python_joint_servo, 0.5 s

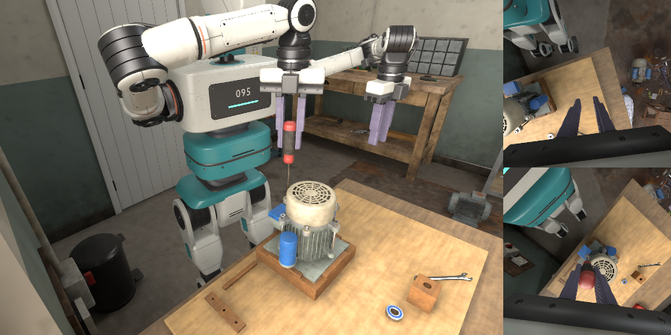R joints 119 16 -86 96 -60 99 -48, 365 -16 330, 0 0 -100, 75 66 0, 29. L joints 120 61 -100 110 110 -101 50, 400 289 270, 0 0 -100, 0 100 0, 30. Torso joints 389. Base. Camera 808 -420 597, -73 49 -49, 57 82 -2
right.servo_j([2.085, 0.279, -1.498, 1.673, -1.049, 1.720, -0.839])
right.gripper.move(0.029)
left.servo_j([2.099, 1.059, -1.738, 1.923, 1.916, -1.760, 0.871])
left.gripper.move(0.030)
torso.move(0.389)
base.move(0.000, 0.000, 0.000)

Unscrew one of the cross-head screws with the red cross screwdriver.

right.servo_j([2.015, 0.276, -1.422, 1.679, -1.103, 1.776, -1.851])
right.gripper.move(0.000)
left.servo_j([2.098, 1.059, -1.739, 1.923, 1.914, -1.759, 0.870])
